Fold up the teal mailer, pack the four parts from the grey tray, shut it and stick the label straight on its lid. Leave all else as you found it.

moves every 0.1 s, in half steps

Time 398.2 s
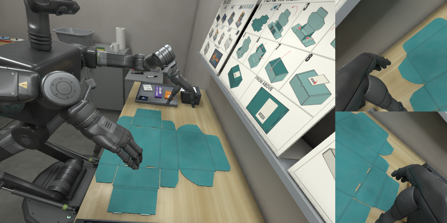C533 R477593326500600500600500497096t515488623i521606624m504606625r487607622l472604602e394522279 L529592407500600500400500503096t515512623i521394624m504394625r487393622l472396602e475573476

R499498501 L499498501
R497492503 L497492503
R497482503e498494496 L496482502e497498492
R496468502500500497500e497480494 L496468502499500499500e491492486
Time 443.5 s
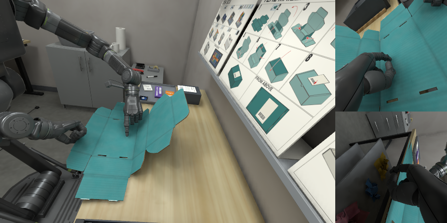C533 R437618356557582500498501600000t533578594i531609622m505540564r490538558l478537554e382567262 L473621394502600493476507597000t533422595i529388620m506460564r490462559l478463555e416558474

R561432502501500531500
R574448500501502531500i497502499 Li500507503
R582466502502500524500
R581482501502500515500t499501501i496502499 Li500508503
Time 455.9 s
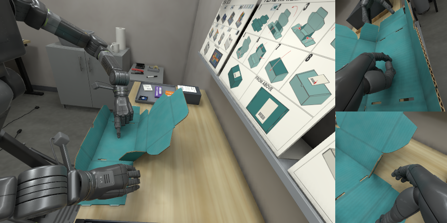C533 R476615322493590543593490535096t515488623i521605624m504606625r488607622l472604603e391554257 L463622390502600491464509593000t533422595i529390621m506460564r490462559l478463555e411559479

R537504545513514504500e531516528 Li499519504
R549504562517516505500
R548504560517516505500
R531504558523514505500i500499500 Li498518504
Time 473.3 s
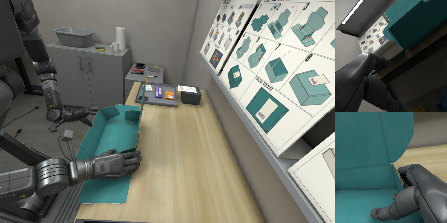C533 R477620349525558577596473489082t530501625i521600625m504597625r488594621l473596607e379581274 L433639415588548506452588497096t515512623i521395625m504394626r488393622l472395602e345593466

L551514503
L544480505499500501500
L521456503
L504444498
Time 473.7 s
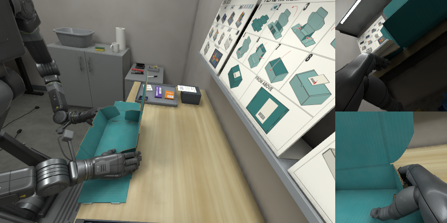C533 R477620349526558577596473489082t530501625i521600625m504597625r488594621l474596607e379581274 L440637415588547506453588497096t515512623i521395625m505395626r488393622l472395602e348593466

L502444491m499498499
L505448480
L506452470m499496499
L507462460m500495499
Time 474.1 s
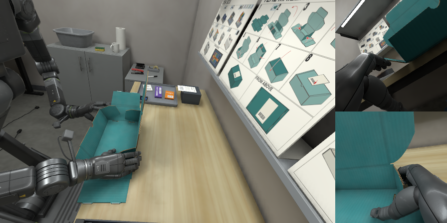C533 R477620349526558577596473489082t531501625i520600625m504597625r488594621l474596607e379581274 L440627412588548506453588497096t515512623i520397625m504394625r488393622l472395602e346592467

L507470454i501496499m500499500
L513470465492502509500
L519466482481502518500i502495498m500501500
L524460495474504525500i502495498
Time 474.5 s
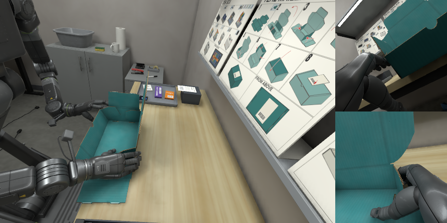C533 R477620349526558577596473489082t530502625i520600625m504597625r488594621l474596607e379581274 L442621406585552503448585492096t515512623i520396625m504393625r488393622l472395602e346593465

L524460498471504528500i502496499
L524458498473504529500i501497499
L523458499473504527500
L520456499473510521500
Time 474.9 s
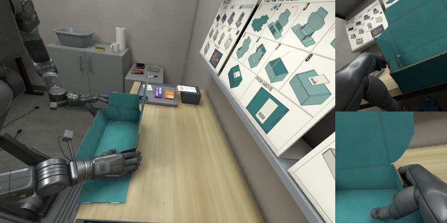C533 R477620349526558577596473489082t530502625i520600625m504597625r488594621l474596607e379581274 L446613404574567489433571479096t515512623i521392623m504393625r488393622l472395602e345592466

L518454501471514517500i501500500e521484539
L517452499469516513500i501501500e526480546
L517452499469516513500t500499500i501503501m500502500r500501500l500501501
L523468499479512508500m500501500
